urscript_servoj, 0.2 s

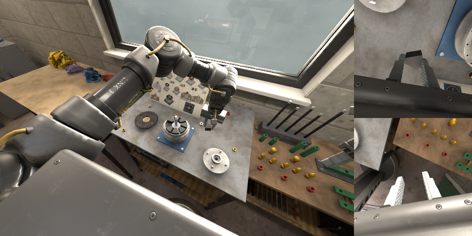R joints 135 50 -125 123 -77 23 124, 430 -360 251, 0 0 -100, 54 -84 0, 39. L joints 104 -4 -120 79 -62 18 -12, 551 16 93, 1 0 -100, 11 99 0, 32. Torso joints 762. Base. Head 22 49. Camera 123 29 605, 61 25 -75, 38 -92 0
servoj([2.3531, 0.8806, -2.1819, 2.1526, -1.3353, 0.4040, 2.1668]) # right
rq_move(165) # right
servoj([1.8083, -0.0624, -2.1002, 1.3872, -1.0743, 0.3226, -0.2111]) # left
rq_move(181) # left
set_torso([0.762])
set_base([0.000, 0.000, 0.0000])
set_head([0.3905, 0.8516])

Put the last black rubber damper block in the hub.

servoj([2.3533, 0.8800, -2.1816, 2.1530, -1.3354, 0.4040, 2.1677]) # right
servoj([1.8830, 0.0521, -2.0462, 1.5402, -1.1224, 0.3251, -0.1318]) # left
rq_move(255) # left
set_base([0.000, 0.000, -0.0004])
